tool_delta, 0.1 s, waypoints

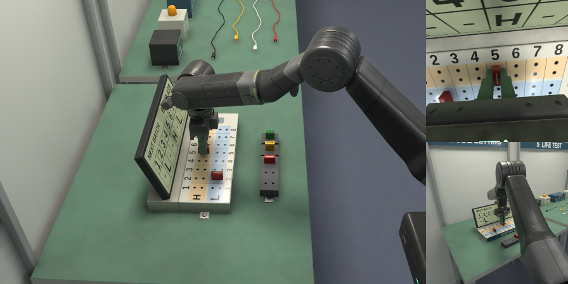R -84 894 1051, 0 100 0, 9 0 100, 11. Base. Camera 947, -4 64 77, 100 7 0

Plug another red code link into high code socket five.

R500500499500500501513 B500501500
